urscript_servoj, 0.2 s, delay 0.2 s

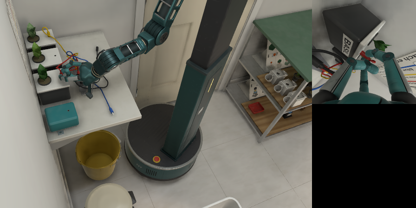R joints -84 19 78 -28 -81 51, 292 501 113, 81 49 -31, 22 24 95, 19, tips 0 27 115, 11 7 150, -12 7 149. Torso joints 811. Base. Camera -451 998 1060, 30 -54 -79, -78 -61 12
servoj([-1.4724, 0.3297, 1.3691, -0.4823, -1.4158, 0.8848])
rq_move(222)
set_thumb([0.000, 0.027, 0.115])
set_index([0.011, 0.007, 0.150])
set_middle([-0.012, 0.007, 0.149])
set_torso([0.811])
set_base([0.000, 0.000, 0.0000])

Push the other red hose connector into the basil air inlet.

servoj([-1.4709, 0.3313, 1.3752, -0.4815, -1.4245, 0.8797])
rq_move(247)
set_index([-0.006, -0.003, 0.139])
set_middle([0.005, -0.003, 0.139])
set_base([0.000, 0.000, -0.0005])
